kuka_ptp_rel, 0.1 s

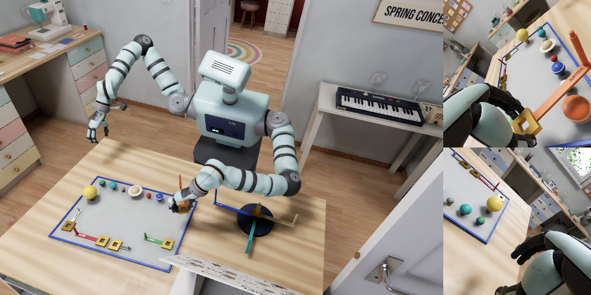R joints 56 147 -53 127 125 -39 33, 404 -463 132, 0 0 -100, 98 -20 0, 43, tips 13 11 105, 20 67 105, 5 68 105. L joints 93 39 -49 89 105 -88 32, 582 -13 95, 0 0 -100, -50 87 0, 29, tips 13 -18 104, 20 -59 105, 6 -60 105. Torso joints 134. Base. Camera 1085 235 888, -72 -19 -67, -31 95 7

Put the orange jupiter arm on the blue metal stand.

R: GRIP(44.1)
L: PTP_REL {A1 0.41, A2 -0.39, A3 1.56, A4 -2.05, A5 5.77, A6 -2.75, A7 -7.47}
L: GRIP(14.0)
